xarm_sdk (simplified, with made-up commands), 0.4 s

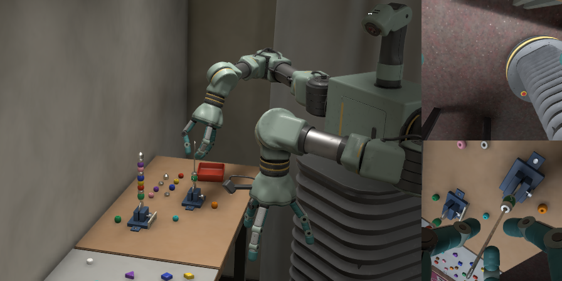R 333 -432 161, 43 11 -90, -66 72 -22, 28, tips 0 -22 147, 19 11 147, -19 11 147. L 494 170 202, 0 0 -100, 0 -100 0, 142, tips 0 82 147, 71 -41 147, -71 -41 147. Base. Camera 1225 1135 844, -49 -81 -34, -86 51 2
right.set_servo_cartesian([333.2, -432.1, 160.9, -166.0, 22.4, -132.1])
right.set_gripper_position(169)
right.move_thumb(0.0, -22.2, 146.8)
right.move_index(19.1, 11.3, 146.6)
right.move_middle(-19.1, 10.9, 146.6)
left.set_servo_cartesian([494.0, 169.6, 202.4, -179.9, 0.1, 0.0])
left.set_gripper_position(850)
left.move_thumb(0.0, 82.0, 146.6)
left.move_index(71.1, -41.0, 146.5)
left.move_middle(-71.1, -41.0, 146.5)
base.move(0.0, 0.0, 0.0)

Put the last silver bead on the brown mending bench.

right.set_servo_cartesian([332.3, -431.7, 99.2, -166.0, 22.6, -132.0])
right.set_gripper_position(168)
right.move_thumb(0.0, -22.7, 146.6)
right.move_index(19.5, 10.9, 146.8)
right.move_middle(-19.0, 10.8, 146.6)
left.set_servo_cartesian([494.8, 169.8, 201.9, -180.0, 0.1, 0.0])
base.move(0.1, 0.2, 0.0)
